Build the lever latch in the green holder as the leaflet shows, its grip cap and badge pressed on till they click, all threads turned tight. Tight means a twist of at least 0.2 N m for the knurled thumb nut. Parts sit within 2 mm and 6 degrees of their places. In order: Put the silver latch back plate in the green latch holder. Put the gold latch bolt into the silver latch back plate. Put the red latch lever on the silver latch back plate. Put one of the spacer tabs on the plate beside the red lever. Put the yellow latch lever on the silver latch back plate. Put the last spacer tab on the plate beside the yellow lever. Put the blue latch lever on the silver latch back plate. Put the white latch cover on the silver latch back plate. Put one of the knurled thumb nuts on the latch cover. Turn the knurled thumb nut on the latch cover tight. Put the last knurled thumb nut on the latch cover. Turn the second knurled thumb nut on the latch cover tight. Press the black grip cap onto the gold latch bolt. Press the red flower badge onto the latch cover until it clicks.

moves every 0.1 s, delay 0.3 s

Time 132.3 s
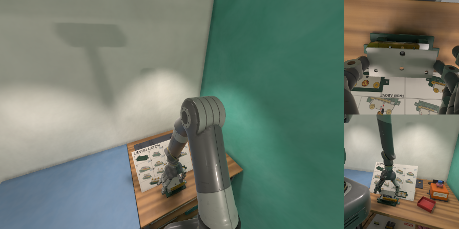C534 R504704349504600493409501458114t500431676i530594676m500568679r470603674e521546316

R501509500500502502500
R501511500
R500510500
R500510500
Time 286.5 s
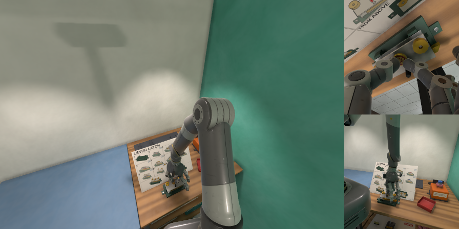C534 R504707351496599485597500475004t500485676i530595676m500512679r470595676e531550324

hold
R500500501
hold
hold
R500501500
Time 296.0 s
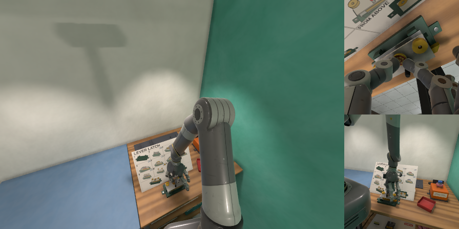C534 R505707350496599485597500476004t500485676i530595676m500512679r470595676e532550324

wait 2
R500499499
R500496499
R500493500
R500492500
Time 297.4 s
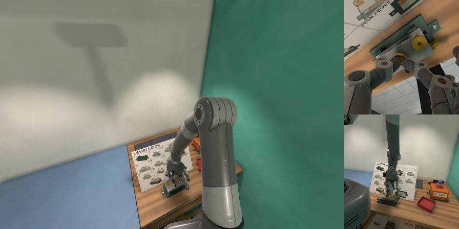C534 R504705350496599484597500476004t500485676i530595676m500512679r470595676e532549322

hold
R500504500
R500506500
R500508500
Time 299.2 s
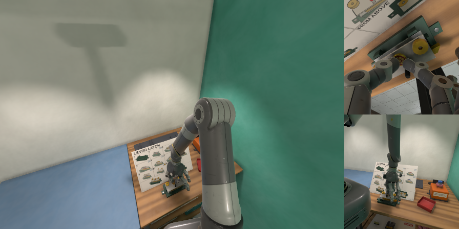C534 R505707350496599484597500477005t500484676i530607670m500512678r470606671e532551324

hold
R500499500t500499500
R500491501t500502500
R500481501
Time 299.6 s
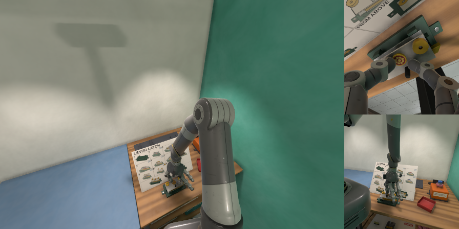C534 R505708350496599484597500477022t500476676i530623659m500521678r470623659e532551325

R501470500
R502462499501500500500t500496500m500505500
R505458493503500499500t500487500m500513500
R507459486505500499500t500481500m500519500
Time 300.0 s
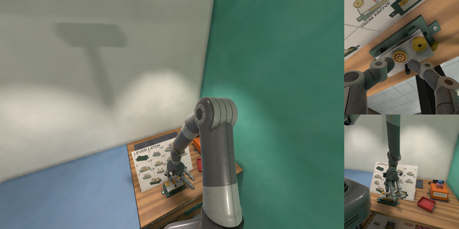C534 R505703350496599484597500477022t500476676i530624657m500521678r470624657e533548321

R506467485504500499500m500515500
R505476488503500499500
R503488495
hold
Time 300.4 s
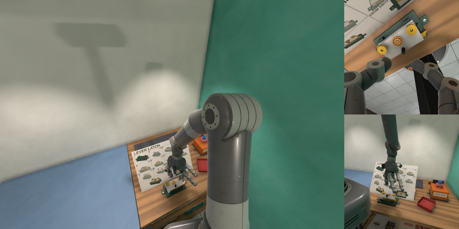C534 R507686348497599489597500477042t500467676i530624657m500532678r470624657e534537302

hold
hold
hold
hold
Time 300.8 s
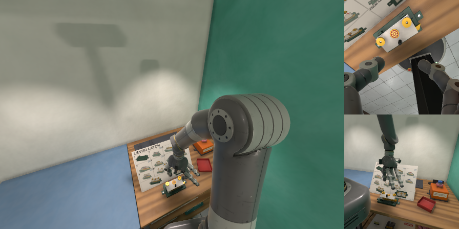C534 R508679345498600493597500477060t500457676i530624657m500540678r470624657e533533292

R500500500
hold
hold
hold
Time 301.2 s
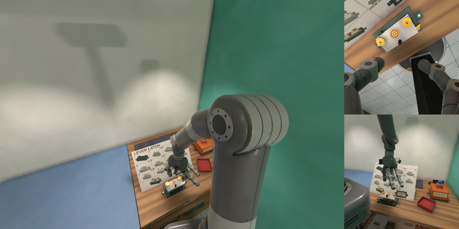C534 R508679345498600492597500477060t500457676i530624657m500540678r470624657e533533292

hold
hold
hold
hold
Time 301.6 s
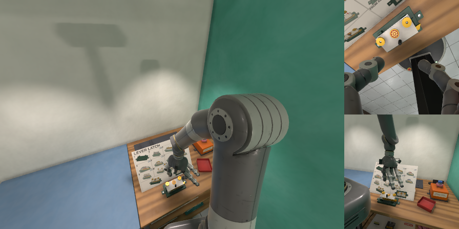C534 R508679344498600492597500477060t500457676i530624657m500540678r470624657e533533292

hold
hold
hold
hold
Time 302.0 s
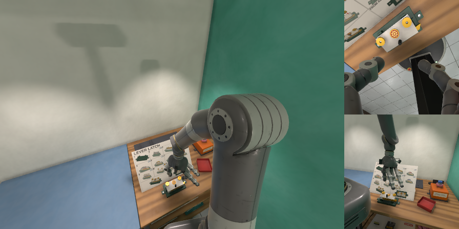C534 R508679344498600492597500477060t500457676i530624657m500540678r470624657e533533292

done
